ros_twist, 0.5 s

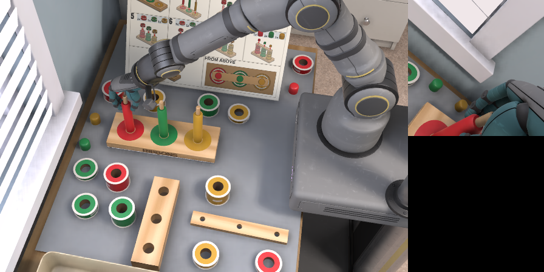R 577 23 893, -1 0 -100, 98 -19 -1, 15, tips 12 25 104, 20 53 105, 5 53 104. Base. Camera 296 720 1848, 8 -56 -83, -99 -16 2

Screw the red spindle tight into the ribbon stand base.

twist: {linear: {x: 0.001, y: 0.001, z: 0.002}, angular: {x: 0.00, y: -0.01, z: -1.71}}
gripper: {position: 0.001}
thumb: {thumb_x: 0.000, thumb_y: 0.000, thumb_z: 0.000}
index: {index_x: 0.000, index_y: 0.000, index_z: 0.000}
middle: {middle_x: 0.000, middle_y: -0.002, middle_z: -0.002}
cmd_vel: {linear: {x: 0.000, y: 0.000}, angular: {z: 0.000}}
